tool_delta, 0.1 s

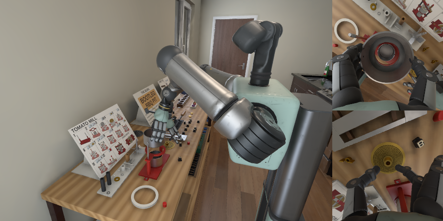R 10 617 1085, 0 100 0, 83 0 -56, 34, tips 0 -27 145, 23 101 131, 0 25 146, -23 95 136. L -60 471 873, -33 94 -9, -23 1 97, 108, tips 0 62 146, 23 -59 148, 0 -64 147, -23 -61 147. Base. Camera 676, 0 36 93, 100 -1 0

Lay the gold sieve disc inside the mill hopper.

R501500507500500500501t500500500i500501498m500500500r500505496 L492500521500500501485t500470501i500515501m500523502r500516502 B500500500
